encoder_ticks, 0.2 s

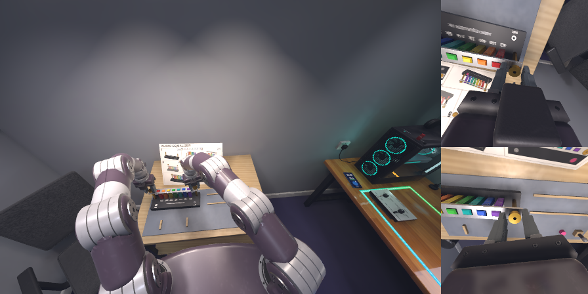R joints -34 70 6 58 -1 47 -159, 502 106 146, 0 -2 -100, 25 -97 2, 34. L joints 21 47 37 57 0 39 159, 504 364 146, -1 0 -100, -1 100 0, 34. Torso joints 900. Base. Camera 26 -4 929, 71 -6 -70, -9 -100 0
1661,2840,2120,2704,2036,2583,234,34,2291,2586,2472,2692,2044,2491,3862,34,900,0,0,2048

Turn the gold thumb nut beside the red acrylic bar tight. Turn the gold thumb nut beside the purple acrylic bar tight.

1661,2841,2118,2707,2034,2581,207,34,2292,2588,2473,2687,2046,2495,3888,34,900,0,0,2048
